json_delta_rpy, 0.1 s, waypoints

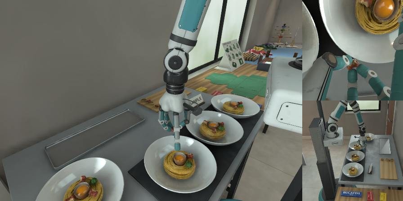R 407 121 92, 1 -1 -100, 96 27 0, 14, tips 0 -15 147, 107 -35 134, 9 13 147, -9 11 147, -105 -34 135. Base. Camera 201 557 456, 51 -73 -46, -83 -56 -3

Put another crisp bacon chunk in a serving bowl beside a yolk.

{"arm": {"position": {"x": -18.7, "y": 28.9, "z": -0.5}, "rotation": {"roll": 0.3, "pitch": 0.3, "yaw": -0.8}, "grip": 0.00, "thumb": {"thumb_x": 0.0, "thumb_y": 3.2, "thumb_z": -1.6}, "index": {"index_x": 1.4, "index_y": -0.5, "index_z": -1.3}, "middle": {"middle_x": -2.1, "middle_y": -2.9, "middle_z": -0.1}, "ring": {"ring_x": 0.5, "ring_y": -2.7, "ring_z": -1.1}, "little": {"little_x": 0.0, "little_y": -0.1, "little_z": -0.1}}, "base": {"forward": -0.3, "left": -0.6, "turn_left": 0.0}}
